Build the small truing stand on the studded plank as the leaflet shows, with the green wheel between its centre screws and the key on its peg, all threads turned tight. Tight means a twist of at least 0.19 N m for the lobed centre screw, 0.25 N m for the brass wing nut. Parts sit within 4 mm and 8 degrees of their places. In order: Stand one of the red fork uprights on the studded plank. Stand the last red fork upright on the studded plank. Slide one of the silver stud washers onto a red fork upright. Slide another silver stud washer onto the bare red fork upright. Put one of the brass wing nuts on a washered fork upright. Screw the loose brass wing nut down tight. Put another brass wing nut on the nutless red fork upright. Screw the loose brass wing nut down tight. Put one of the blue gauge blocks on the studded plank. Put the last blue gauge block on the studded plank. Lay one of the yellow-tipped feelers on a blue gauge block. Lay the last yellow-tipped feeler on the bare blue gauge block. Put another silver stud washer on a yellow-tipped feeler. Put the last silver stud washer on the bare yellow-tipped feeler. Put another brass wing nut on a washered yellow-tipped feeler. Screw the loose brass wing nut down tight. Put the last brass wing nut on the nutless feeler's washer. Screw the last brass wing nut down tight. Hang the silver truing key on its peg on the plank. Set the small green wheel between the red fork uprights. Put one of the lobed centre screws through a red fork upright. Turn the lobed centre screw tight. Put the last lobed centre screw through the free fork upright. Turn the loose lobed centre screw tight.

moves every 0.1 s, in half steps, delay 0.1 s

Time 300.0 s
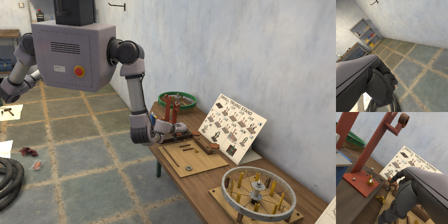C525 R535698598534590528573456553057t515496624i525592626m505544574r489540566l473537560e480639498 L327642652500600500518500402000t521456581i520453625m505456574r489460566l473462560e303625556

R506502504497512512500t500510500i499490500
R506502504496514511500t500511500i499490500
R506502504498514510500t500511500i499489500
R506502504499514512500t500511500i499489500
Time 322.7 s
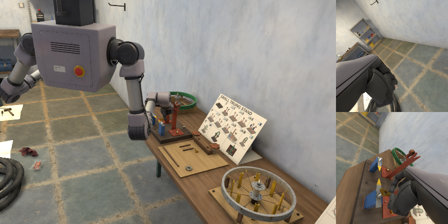C525 R506678611512599505505495600000t515539608i521552609m505545562r488543556l472540551e476642508 L327642651500600500518500402000t521456581i520453625m505456574r489460566l473462560e303625556

R500504500
R500506500502500499500
R499506498
R499506498
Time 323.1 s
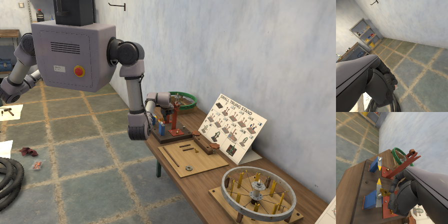C525 R506679611513599505505494600000t515539608i521552609m505545562r488543556l472540551e476642508 L327642651500600500518500402000t521456581i520453625m505456574r489460566l473462560e303625556

R502506499
R502506499
R500508500
hold
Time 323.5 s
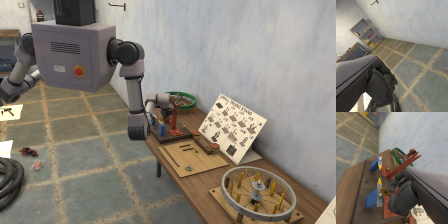C525 R507680611512599505505494600000t515539608i521552609m505545562r488543556l472540551e475642508 L327642651500600500518500402000t521456581i520453625m505456574r489460566l473462560e303625556

hold
hold
hold
hold
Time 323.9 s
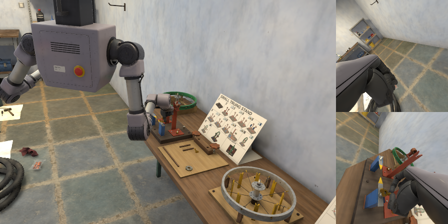C525 R506680611513599505505494600000t515539608i521552609m505545562r488543556l472540551e475642508 L327642651500600500518500402000t521456581i520453625m505456574r489460566l473462560e303625556

R500504500t504513493i499487491m500500501
R502508499t503512494i499488492r500500501
R500508500t501504498i500496497r500500501
Rt500499500i500501500m500500499r500500499
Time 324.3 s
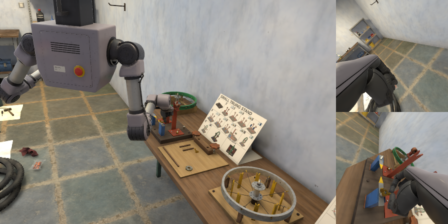C525 R506681610513599505505494600000t515539608i521552609m505545563r488543556l472540551e475642508 L327642651500600500518500402000t521456581i520453625m505456574r489460566l473462560e303625556

R501500502m500500499r500500499
Rt500499500i500502500
Rt500499500
Rt500497500i500503500
Rt500493500i501508500m500499503r500499503l500499502
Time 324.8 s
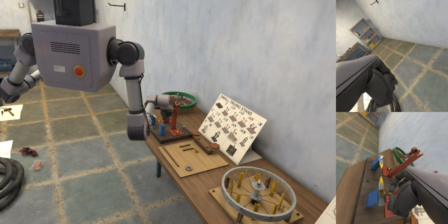C525 R506681611513599506505494600000t515536609i521554609m505545562r488543555l472540551e475642508 L327642651500600500518500402000t521456581i520453625m505456574r489460566l473462560e303625556

Rt501493500m500499506r500497506l500499504
Rt501497500m500500507r500498507l500499504
Rm500500506r500498506l500499505
Rm500500506r500500505l500499504
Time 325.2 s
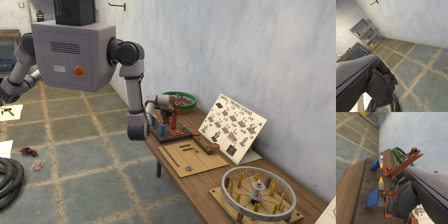C525 R507681611513599506505494600007t516531609i522561609m505544570r489540563l473539556e475642508 L327642651500600500518500402000t521456581i520453625m505456574r489460566l473462560e303625556

R500498500t500501500r500500503l500499504
R500490500r500500502l500499502
R500480500
R500466500
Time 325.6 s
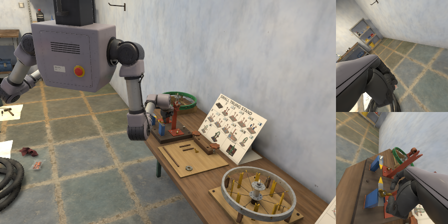C525 R507679611513599506505494600006t516532609i522561609m505544574r489540566l473538559e476642508 L327642651500600500518500402000t521456581i520453625m505456574r489460566l473462560e303625556

R500460500
R500472500m500500501
R500488500
hold
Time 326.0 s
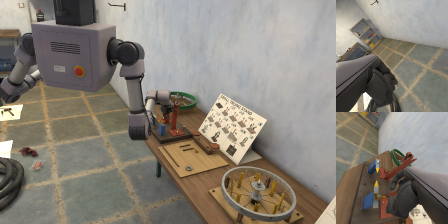C525 R506674611513599506505494600006t516532609i522561609m505544574r489540566l473538559e477642508 L327642651500600500518500402000t521456581i520453625m505456574r489460566l473462560e303625556

hold
Ri500500501
Rt512505502i501510506m500500505r500500501
Rt534522500i503535510m500509529r500499516l500499506
Rt545539489i506566498m500551550r499526548l499507528
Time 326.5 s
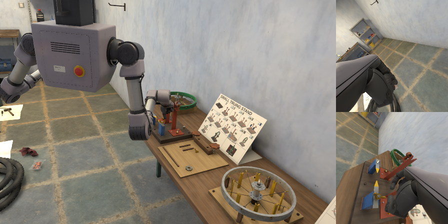C525 R506674611513599506505494600007t530537611i523574616m505544584r489539570l473537561e477642508 L327642651500600500518500402000t521456581i520453625m505456574r489460566l473462560e303625556

Rt535552474i507566484m500595531r494577547l492543544
Rt506554466i505545477m500595500r492598517l484579523
Rt492537474r493576487l484576496
Rt491517488i500504496l492537487
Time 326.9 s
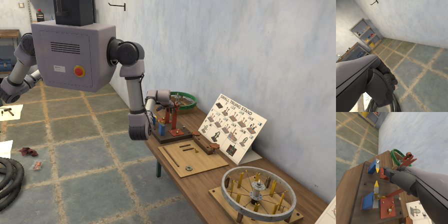C525 R506675610512599505505494600030t562599578i530641599m505645610r481632609l460601601e476642508 L327642651500600500518500402000t521456581i520453625m505456574r489460566l473462560e303625556

Rt497500501i499489511m500500499r499510491l497514491
Rt498485510i495459528m500457518r502482511l499503498
Rt489471513i492429528m500411503r507430514l506471506
Rt477459508i492421514m500406466r508404481l513439486
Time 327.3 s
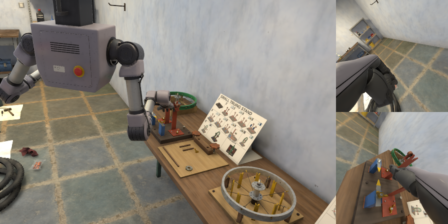C525 R506675609512599505506494600011t557595582i527618619m505623622r482629610l460603600e476642508 L327642651500600500518500402000t521456581i520453625m505456574r489460566l473462560e302625556

Rt468457497i495448501m500441454r506425454l512438464
Rt475469496r502468453l507464457
Rt487484495r500495477
Rt492496492i500502501m500499494r500500492
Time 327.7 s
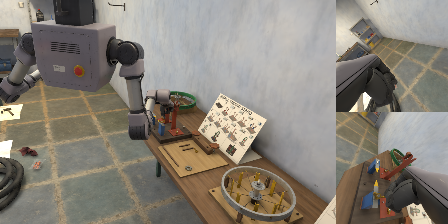C525 R506674611513599506505494600000t530548587i520541622m505544579r489540569l473538563e477642508 L327642651500600500518500402000t521456581i520453625m505456574r489460566l473462560e303625556

R500500500501496502500t493496496i500504502m500500495l500500497
R497502503504476505500t494496496
R496504506509454509500t494496494
R497504508512442512500t494496496
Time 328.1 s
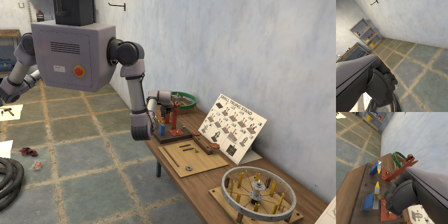C525 R506674612509599510490491599000t530546586i520537620m505544575r489540567l473538560e485640506 L327642651500600500518500402000t521456581i520453625m505456574r489460566l473462560e302625556

R495506509512440517500t494496495
R494506511510440517500t494496496
R494504511507444516500t495497496
R497500508506464513500t498499497i500505502
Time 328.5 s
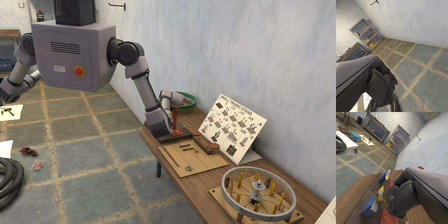C525 R504676614493598517453482586000t525542582i520545624m505544575r489540567l473538560e504633507 L327642651500600500518500402000t521456581i520453625m505456574r489460566l473462560e303625556

Rt498500498
Rt497501499i500502501
hold
R500502500t499501499
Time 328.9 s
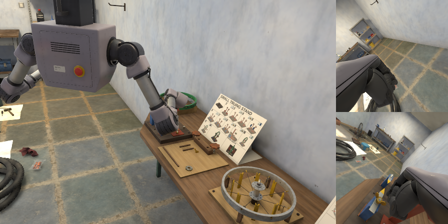C525 R504675614489598518448479583000t522542581i520548625m505544575r489540567l473538560e507631508 L327642651500600500518500402000t521456581i520453625m505456574r489460566l473462560e303625556

R500512500
R502524499t500501499
R510522498t499501500i500499500
R520510491
